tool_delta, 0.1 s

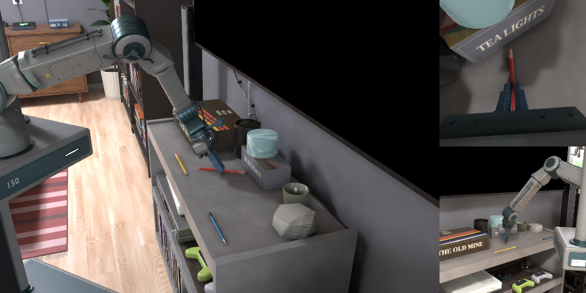R 0 647 1251, 50 86 -11, -21 0 -98, 7. Camera 1342, 0 41 91, 100 0 0

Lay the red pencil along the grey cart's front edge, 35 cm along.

R506502486500500500493
